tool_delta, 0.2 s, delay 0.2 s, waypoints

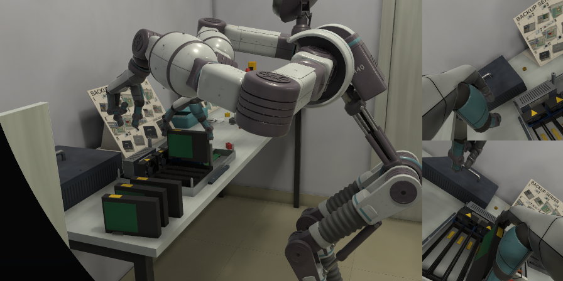R -94 397 1387, -1 100 1, -92 -1 39, 119, tips 21 -23 146, 31 139 147, 6 139 149. L -264 312 1264, 0 100 0, 92 0 -38, 16, tips 21 -32 153, 23 -84 155, 9 -54 93. Base. Camera 1325, -1 29 96, 100 4 0

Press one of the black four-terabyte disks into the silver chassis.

R500499506500501499500t498519505i498476507m500488502 L500500500500500500501t500499500i500502500m500500500 B499500500
